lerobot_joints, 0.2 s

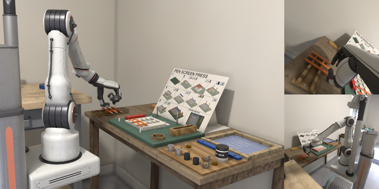R joints -47 -3 130 -81 49 90, 503 269 50, 22 -4 -98, 97 -13 22, 6, tips 24 47 155, 25 87 157, 9 62 106, -14 57 94, -30 56 85. Torso joints 351. Base. Camera -464 -1100 455, 64 74 -20, 76 -65 3
{"j1.pos": -47.0, "j2.pos": -2.9, "j3.pos": 129.6, "j4.pos": -80.8, "j5.pos": 49.5, "j6.pos": 90.0, "grip.pos": 4, "thumb_x.pos": 24.4, "thumb_y.pos": 46.9, "thumb_z.pos": 155.1, "index_x.pos": 25.4, "index_y.pos": 86.6, "index_z.pos": 157.0, "middle_x.pos": 9.0, "middle_y.pos": 61.7, "middle_z.pos": 105.6, "ring_x.pos": -14.2, "ring_y.pos": 57.0, "ring_z.pos": 93.8, "little_x.pos": -30.4, "little_y.pos": 55.6, "little_z.pos": 84.6, "t1.pos": 351.5, "forward.pos": 0.0, "left.pos": 0.0, "turn_left.pos": 0.0}

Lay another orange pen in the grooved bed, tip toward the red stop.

{"j1.pos": -51.8, "j2.pos": 2.9, "j3.pos": 126.5, "j4.pos": -86.9, "j5.pos": 52.9, "j6.pos": 97.5, "grip.pos": 4, "thumb_x.pos": 24.5, "thumb_y.pos": 47.6, "thumb_z.pos": 154.9, "index_x.pos": 25.4, "index_y.pos": 86.6, "index_z.pos": 157.0, "middle_x.pos": 9.0, "middle_y.pos": 61.7, "middle_z.pos": 105.8, "ring_x.pos": -14.3, "ring_y.pos": 57.7, "ring_z.pos": 93.5, "little_x.pos": -30.0, "little_y.pos": 55.7, "little_z.pos": 84.7, "t1.pos": 351.4, "forward.pos": 0.0, "left.pos": 0.0, "turn_left.pos": 0.0}
